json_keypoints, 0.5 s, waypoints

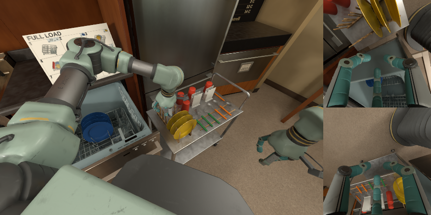R 402 -290 440, 0 0 -100, 0 100 0, 34, tips 0 -25 146, 22 12 146, -21 12 147. L 498 162 429, 13 16 -98, -62 -76 -21, 36, tips 0 26 146, 23 -13 147, -23 -13 147. Base. Head 20 48. Camera 100 26 919, 63 23 -74, 34 -94 0
{"right": {"points": [401.7, -290.5, 560.3, 402.1, -317.0, 440.2, 401.8, -263.2, 440.3], "thumb": [0.0, -25.2, 146.4], "index": [21.6, 12.4, 146.4], "middle": [-21.3, 12.1, 146.9]}, "left": {"points": [482.8, 142.4, 546.5, 481.0, 140.7, 423.4, 515.5, 182.7, 434.8], "thumb": [0.0, 25.5, 146.3], "index": [22.6, -12.6, 146.8], "middle": [-22.6, -12.6, 146.6]}, "base": [0.0, 0.0, 0.000], "head": [0.349, 0.836]}

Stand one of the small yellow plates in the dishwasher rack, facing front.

{"right": {"points": [401.5, -290.5, 560.3, 401.9, -317.2, 440.2, 401.6, -263.1, 440.4], "thumb": [0.0, -25.1, 146.5], "index": [21.7, 12.7, 147.0], "middle": [-21.7, 12.2, 147.0]}, "left": {"points": [515.3, 10.3, 529.5, 513.9, 7.9, 406.3, 548.5, 50.0, 417.7], "thumb": [0.0, 25.6, 146.3], "index": [22.8, -12.6, 146.7], "middle": [-22.7, -12.5, 146.6]}, "base": [0.1, -0.1, 0.000]}
